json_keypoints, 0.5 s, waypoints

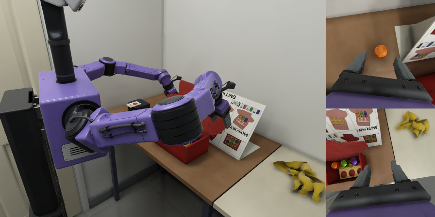R 579 -228 1134, 49 10 -86, 21 -98 0, 58. L 710 324 975, 49 -8 -87, -16 -99 0, 78. Base. Camera 10 -817 1565, 42 80 -43, 89 -46 1
{"right": {"points": [520.4, -240.7, 1237.8, 571.4, -190.0, 1134.1, 587.4, -266.3, 1134.0]}, "left": {"points": [651.7, 333.5, 1079.1, 702.3, 275.5, 974.8, 718.1, 372.3, 974.7]}, "base": [0.0, 0.0, 0.000]}

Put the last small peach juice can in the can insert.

{"right": {"points": [520.5, -240.4, 1237.8, 571.4, -189.7, 1134.0, 587.5, -266.1, 1133.9]}, "left": {"points": [681.3, 327.5, 1026.1, 731.9, 269.5, 921.8, 747.6, 366.3, 921.7]}, "base": [-0.2, 0.0, 0.000]}
